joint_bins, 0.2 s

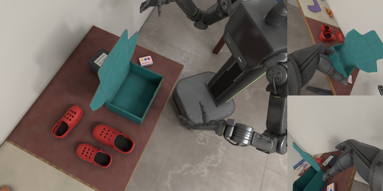R joints -5 24 40 130 73 -60 52, 450 -333 209, 56 81 -18, 83 -55 12, 81, tips 13 -10 103, 18 89 104, 3 90 105, -11 90 102, -24 88 86. L joints 10 52 10 124 86 -61 87, 478 224 223, 15 -98 -16, -88 -21 42, 81, tips 13 10 103, 18 -89 104, 3 -89 105, -11 -90 102, -24 -88 86. Torso joints 616. Base. Camera 781 369 966, -17 -34 -93, -94 33 6

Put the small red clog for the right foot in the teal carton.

128 128 128 128 128 128 128 255 128 128 128 128 128 128 128 128 128 128 128 128 128 128 128 128 128 128 128 128 128 128 255 128 128 128 128 128 128 128 128 128 128 128 128 128 128 128 128 144 176 112
